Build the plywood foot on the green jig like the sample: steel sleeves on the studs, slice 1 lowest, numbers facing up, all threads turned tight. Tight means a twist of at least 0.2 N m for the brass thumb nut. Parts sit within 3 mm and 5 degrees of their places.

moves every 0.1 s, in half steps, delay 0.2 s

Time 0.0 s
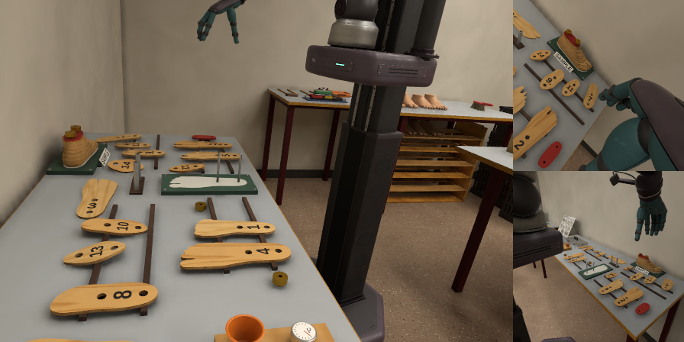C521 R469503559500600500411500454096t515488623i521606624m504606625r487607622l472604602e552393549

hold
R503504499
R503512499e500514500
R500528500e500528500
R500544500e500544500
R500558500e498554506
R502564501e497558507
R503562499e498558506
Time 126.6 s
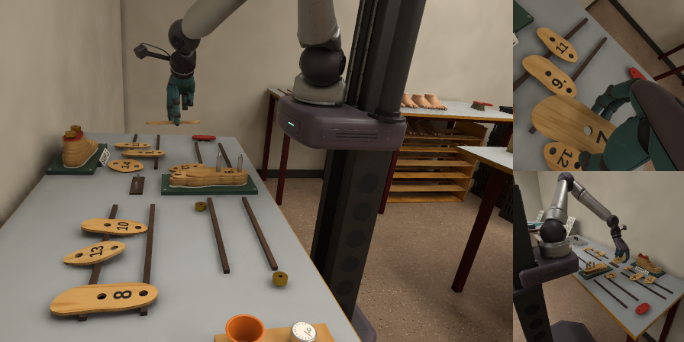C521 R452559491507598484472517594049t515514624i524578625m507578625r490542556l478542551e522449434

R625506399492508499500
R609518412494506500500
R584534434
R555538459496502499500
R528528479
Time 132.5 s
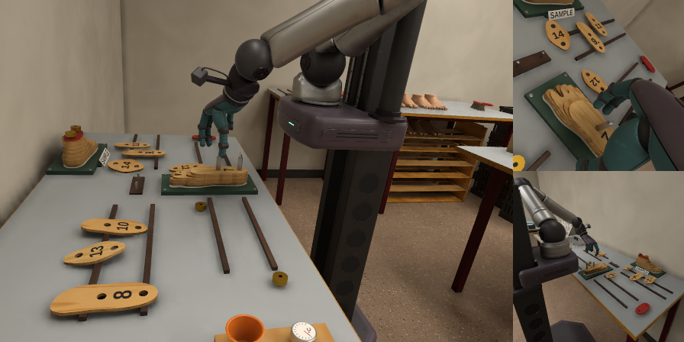C521 R478561444499600500435500576067t515506624i524588625m506588625r490540566l479539560e572459429

R473498387498398499500
R474498389497398501500
R473500393499398502500
R475500394499398502500
R476500396500398500500
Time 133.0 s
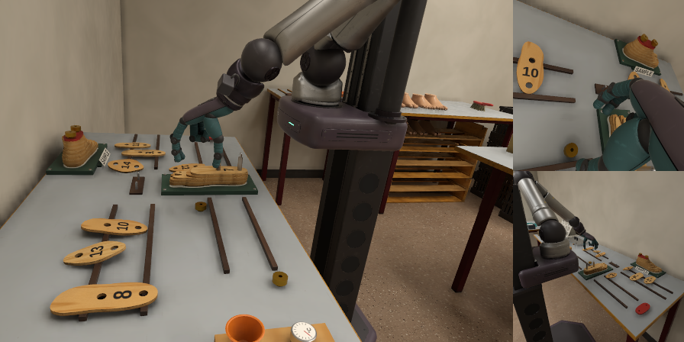C521 R473561421500600499401501516067t515506624i524588625m506588625r490540566l479539560e562448435

R477496399498402499500
R477496405497410501500
R478494412496416500500
R479494417496422500500
R480492419496424500500
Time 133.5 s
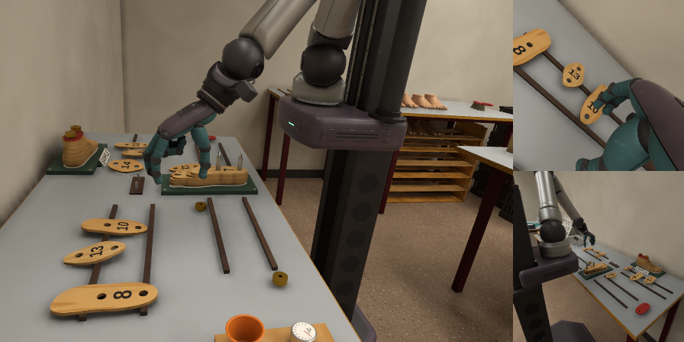C521 R468562400501600501413501451067t515506624i524588625m506588625r490540566l479539560e533439444

R480492419497426501500
R479496417498424499500
R478498412498422499500e312570586
R473506404496418499500
R471518392494410498500
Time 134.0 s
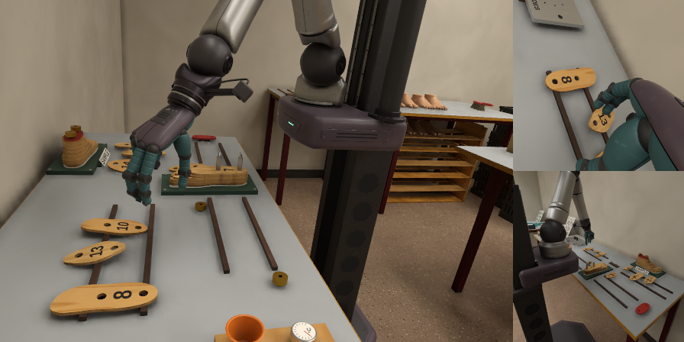C521 R465562384500600502450502414067t515506624i524588625m506588625r490540566l479539560e499443459

R468540389494408498500
R467562393494410498500
R470576411496424499500
R477580431496446499500
R487564456496470499500
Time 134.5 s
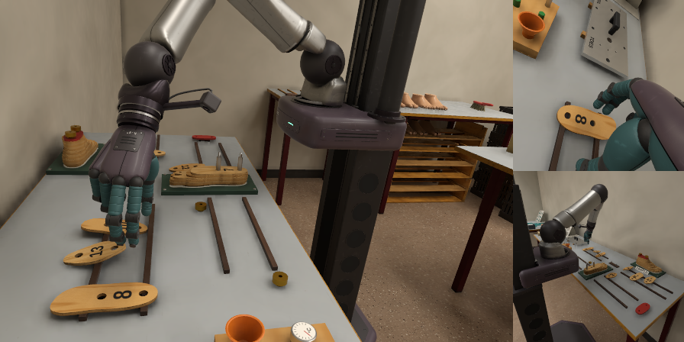C521 R459569361500600501509501400067t515506624i524588625m506588625r490540566l479539560e467479464

hold
R498516493
R500504500499498502500
hold
hold
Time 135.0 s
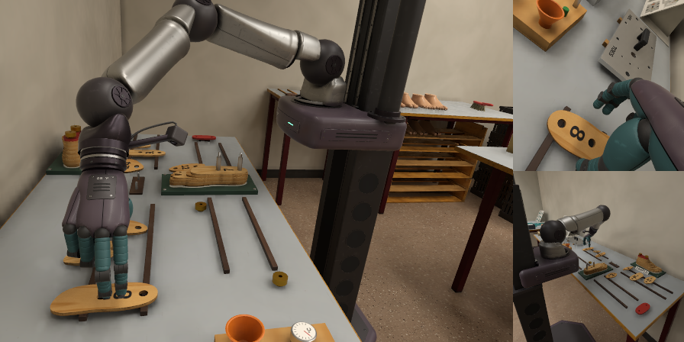C521 R457579354500600500527500404067t515506624i524588625m506588625r490540566l479539560e464493459

R502510501
R502524501
R502538501
R502544501502500501500t500505500i500495500m500495500
R501542503
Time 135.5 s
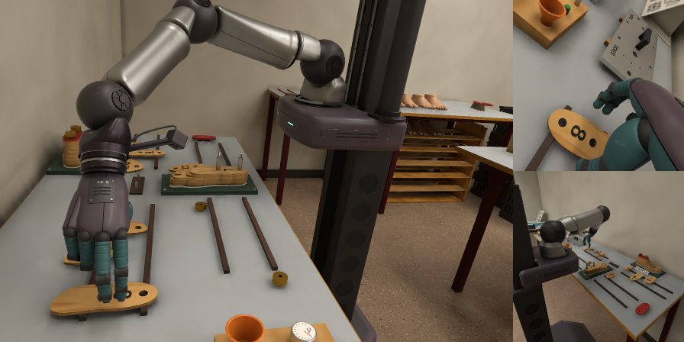C521 R457582354500600500527500404067t515506624i524588625m506588625r490540566l479539560e464495458

R503536503t500505500i500495500m500495500
R501522503t500504500i500495500m500495500
Rt500504500i500495500m500495500
Rt500504500i500495500m500495500
Rt500504500i500495500m500495500
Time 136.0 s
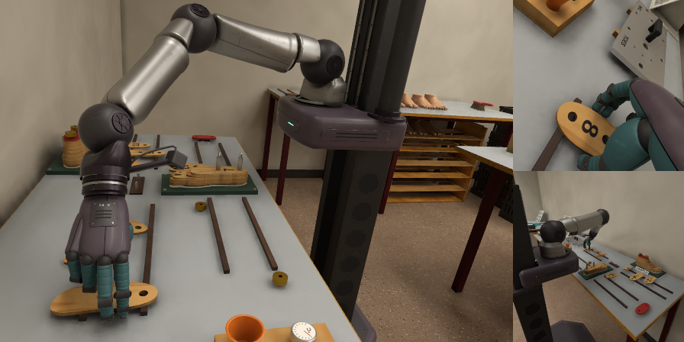C521 R457589354500600501527501404055t515512624i524581625m506582625r490540566l479539560e464499457

Rt500499500i499500500m500495500
Rt500504500i499498500m500498500
Rt501512499i499496500m500496499r500500498l500501498
Rt501519498i499492499m500494498r500500497l500500497
Rm500493498r500500497l501500497
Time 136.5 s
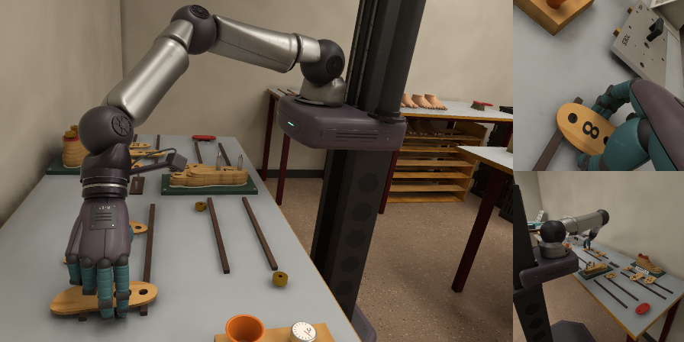C521 R457589354500600501527501404051t515512625i523578626m506577626r490540566l479539559e464499457

Rt501519497i499489498m500490497r500500497l501500497
R503496503r500500497
Rr500500497l500500498
Ri500491499m499491498r500500497l500500498
hold
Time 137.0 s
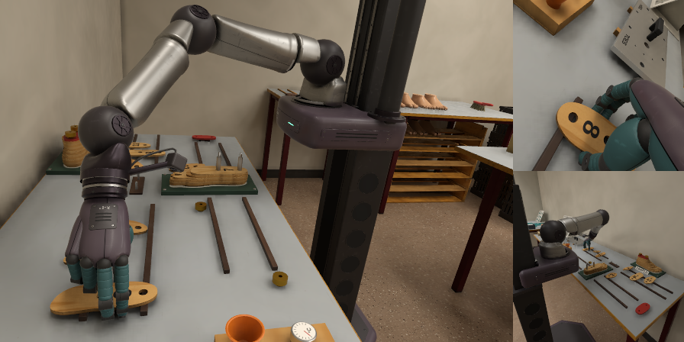C521 R457589354500600501527501404048t515514625i523577625m507577625r490540561l479539555e464499457

Rr500501497l500501498
hold
hold
R503468508r500501499l500501499
R507438520
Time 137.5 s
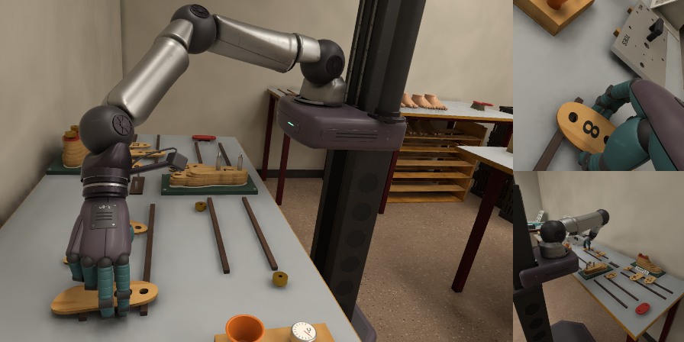C521 R457589354500600501527501404048t515514625i524577626m506577625r490540558l479540552e464499457

R512404546502500501500
R522386571504500501500r499501499l500501499
R527382596506500500500
R533386614508500501500
R537406630510500502500r500502499
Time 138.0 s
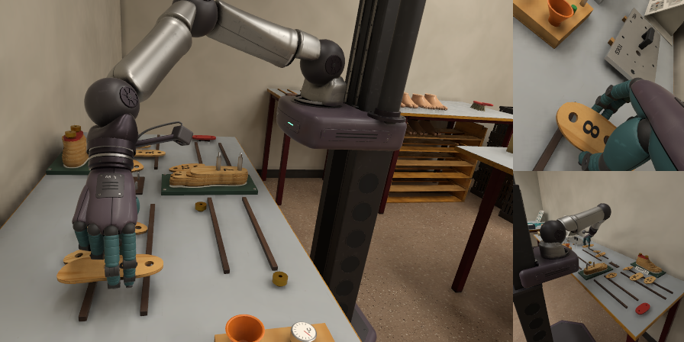C521 R459575361499600502527502404048t515514625i524577626m506577625r490542557l478542551e465482466

R542428645510500502500
R544458657512500502500
R546478662513500501500e537426615
R547492666513500501500e539438614
R547498666513500501500
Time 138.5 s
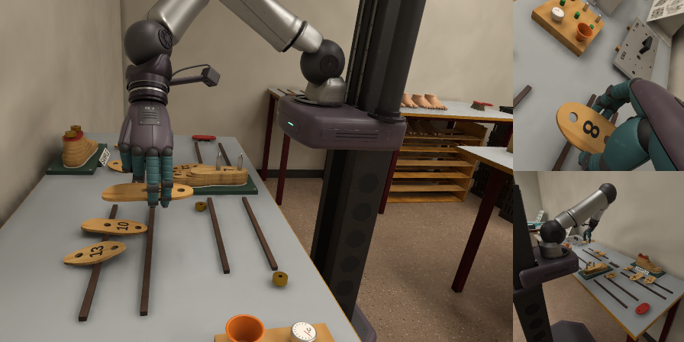C521 R466559388497600508527508404048t515514625i524577626m506577625r490543556l478542551e471461488

R547500666512500502500
R549500665512500502500
R549500665510500502500
R548500664511500500500
R547500666511500500500
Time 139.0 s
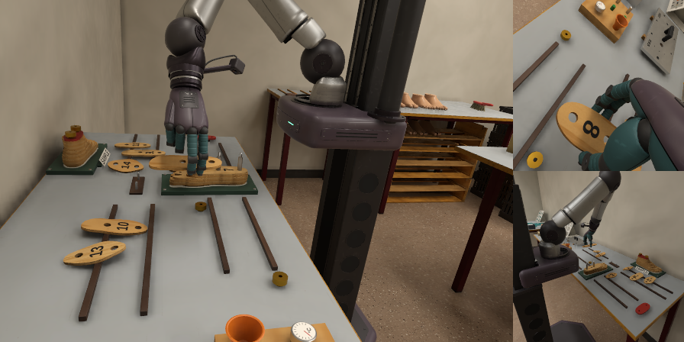C521 R475558421495599516526516405048t515514625i524577626m506577625r490543556l478542551e482450510

R548502664511500500500
R547506660510500502500
R545514649
R536530617506500500500e562504571
R526542583
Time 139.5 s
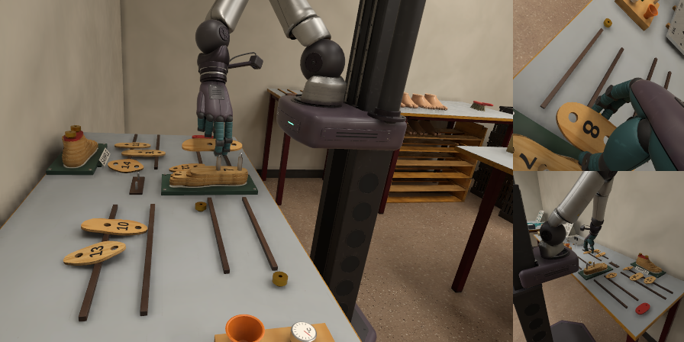C521 R484559454494597522526523406048t515514625i524577626m506577625r490543556l478542551e501444532

R515538544
hold
R502508507
hold
hold
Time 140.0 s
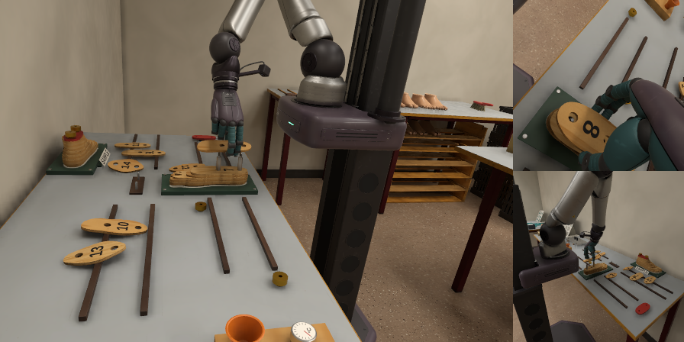C521 R488565467495597524526524407048t515514625i524577626m506577625r490543556l478542551e504447538

Ri498490498m500492498
hold
hold
R501500498
hold
